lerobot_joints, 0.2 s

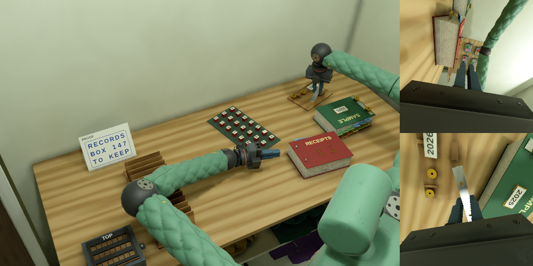R joints 107 80 -107 83 -92 95 75, 692 -803 108, -7 -8 -99, -95 -30 9, 17. L joints 95 6 -116 94 33 44 -38, 569 -362 103, -56 -83 0, 1 0 100, 7. Torso joints 539. Base. Camera -101 680 1388, 52 -49 -70, -68 -73 -1
{"right_j1.pos": 107.4, "right_j2.pos": 80.0, "right_j3.pos": -106.6, "right_j4.pos": 83.4, "right_j5.pos": -91.8, "right_j6.pos": 94.5, "right_j7.pos": 75.1, "right_grip.pos": 15, "left_j1.pos": 95.1, "left_j2.pos": 6.0, "left_j3.pos": -115.5, "left_j4.pos": 94.2, "left_j5.pos": 32.7, "left_j6.pos": 44.4, "left_j7.pos": -38.0, "left_grip.pos": 6, "t1.pos": 539.1, "forward.pos": 0.0, "left.pos": 0.0, "turn_left.pos": 0.0}

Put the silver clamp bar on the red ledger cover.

{"right_j1.pos": 108.3, "right_j2.pos": 82.8, "right_j3.pos": -104.6, "right_j4.pos": 91.8, "right_j5.pos": -92.0, "right_j6.pos": 96.6, "right_j7.pos": 70.9, "right_grip.pos": 0, "left_j1.pos": 95.1, "left_j2.pos": 5.9, "left_j3.pos": -115.6, "left_j4.pos": 94.1, "left_j5.pos": 32.7, "left_j6.pos": 44.4, "left_j7.pos": -37.9, "left_grip.pos": 8, "t1.pos": 539.0, "forward.pos": 0.0, "left.pos": 0.0, "turn_left.pos": 0.0}
